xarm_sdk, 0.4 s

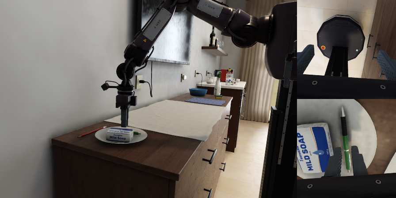R 321 -628 852, 0 0 -100, -95 -32 0, 17. L 306 -39 1054, 0 0 -100, 0 -100 0, 110. Camera 1005 -196 1083, -89 -43 -16, -44 90 5
right.set_servo_cartesian([320.5, -628.4, 851.6, 180.0, 0.1, -71.3])
right.set_gripper_position(128)
left.set_servo_cartesian([305.7, -39.0, 1054.5, -179.8, 0.1, 0.0])
left.set_gripper_position(850)

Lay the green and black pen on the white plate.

right.set_servo_cartesian([291.1, -581.3, 914.4, 180.1, 0.0, -71.3])
right.set_gripper_position(437)
left.set_servo_cartesian([305.5, -38.2, 1054.5, -179.9, 0.1, 0.0])
